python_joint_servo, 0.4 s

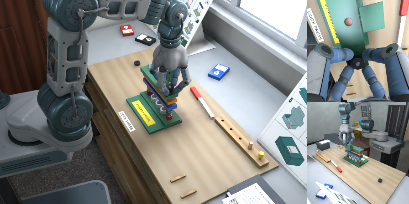R joints 47 -65 6 109 0 64 65, 498 -17 174, 1 0 -100, 68 -73 1, 30, tips 0 -24 157, 24 0 157, 0 25 157, -25 0 157. Torso joints 540. Base. Camera 217 -793 826, 21 72 -66, 96 -29 -2
arm.servo_j([0.817, -1.131, 0.111, 1.911, 0.005, 1.109, 1.130])
arm.gripper.move(0.030)
arm.move_thumb(0.000, -0.024, 0.157)
arm.move_index(0.024, 0.000, 0.157)
arm.move_middle(0.000, 0.025, 0.157)
arm.move_ring(-0.025, 0.000, 0.157)
torso.move(0.540)
base.move(0.000, 0.000, 0.000)

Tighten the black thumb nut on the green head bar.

arm.servo_j([0.897, -1.214, 0.161, 1.845, -0.011, 1.135, 0.226])
torso.move(0.539)
